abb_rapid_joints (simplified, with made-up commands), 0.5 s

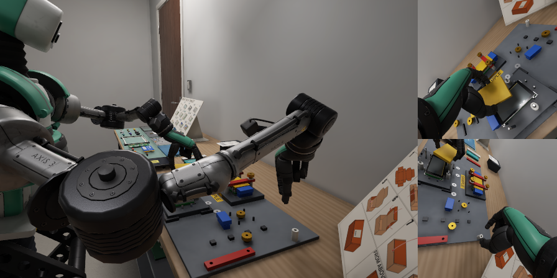R joints 71 54 -48 75 96 -79 -47, 584 -302 149, 2 0 -100, 50 87 1, 14, tips 15 26 124, 15 67 125, 6 44 74, -10 40 66, -21 39 60. L joints 74 39 -72 123 43 -85 63, 462 34 112, 1 0 -100, -97 24 -1, 53, tips 15 -12 124, 24 -80 125, 6 -80 125, -10 -43 56, -22 -42 51. Torso joints 251. Base. Camera 212 -714 400, 40 89 -23, 91 -41 1
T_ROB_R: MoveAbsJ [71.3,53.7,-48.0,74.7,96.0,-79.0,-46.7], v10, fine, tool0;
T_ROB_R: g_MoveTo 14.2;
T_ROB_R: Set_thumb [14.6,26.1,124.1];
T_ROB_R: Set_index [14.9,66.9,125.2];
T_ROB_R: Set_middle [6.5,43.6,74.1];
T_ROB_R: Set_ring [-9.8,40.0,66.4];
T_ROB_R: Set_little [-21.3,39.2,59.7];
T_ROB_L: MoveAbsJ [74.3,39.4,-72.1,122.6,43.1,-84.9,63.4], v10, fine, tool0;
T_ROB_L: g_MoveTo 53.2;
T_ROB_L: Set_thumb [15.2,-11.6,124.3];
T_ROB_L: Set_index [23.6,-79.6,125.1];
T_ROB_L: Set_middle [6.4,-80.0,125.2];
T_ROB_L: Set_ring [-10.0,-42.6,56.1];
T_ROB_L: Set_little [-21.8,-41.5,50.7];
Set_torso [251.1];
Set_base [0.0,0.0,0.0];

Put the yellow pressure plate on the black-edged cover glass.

T_ROB_R: MoveAbsJ [71.3,53.7,-48.0,74.7,96.1,-78.9,-46.7], v10, fine, tool0;
T_ROB_R: g_MoveTo 14.5;
T_ROB_R: Set_thumb [14.5,25.9,124.2];
T_ROB_R: Set_index [14.6,67.4,125.3];
T_ROB_R: Set_middle [6.4,43.6,74.5];
T_ROB_R: Set_ring [-9.9,40.4,66.2];
T_ROB_R: Set_little [-20.9,39.3,60.0];
T_ROB_L: MoveAbsJ [70.9,28.7,-77.8,121.0,32.4,-97.5,82.2], v150, fine, tool0;
T_ROB_L: g_MoveTo 38.2;
T_ROB_L: Set_thumb [15.4,-27.0,123.2];
T_ROB_L: Set_index [22.9,-72.1,124.4];
T_ROB_L: Set_middle [6.3,-73.7,123.1];
T_ROB_L: Set_ring [-10.3,-42.0,56.3];
T_ROB_L: Set_little [-21.0,-40.7,51.1];
Set_base [0.0,0.1,0.0];
